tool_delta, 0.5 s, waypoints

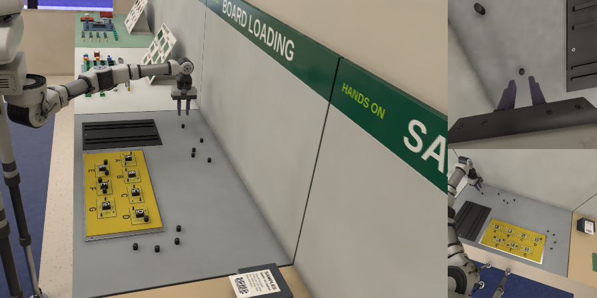R -120 801 1775, 0 100 0, -96 0 -29, 27. Base. Camera 1729, 4 48 88, 100 -9 0

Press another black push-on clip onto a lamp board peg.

R502499559500500499500 B500500500
